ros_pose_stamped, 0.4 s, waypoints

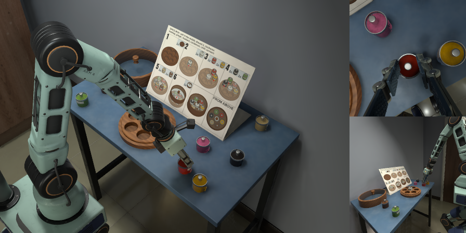R 425 -128 70, 39 -11 -91, -28 -96 0, 36. Base. Camera -178 -636 1053, 52 48 -71, 68 -74 0
pose: {position: {x: 0.4247, y: -0.1280, z: 0.0699}, orientation: {x: 0.968, y: -0.141, z: 0.205, w: 0.028}}
gripper: {position: 0.0357}
base: {forward: 0.0000, left: 0.0000, turn_left: 0.000}

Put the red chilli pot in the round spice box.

pose: {position: {x: 0.4245, y: -0.1282, z: 0.0701}, orientation: {x: 0.968, y: -0.141, z: 0.205, w: 0.028}}
gripper: {position: 0.0010}
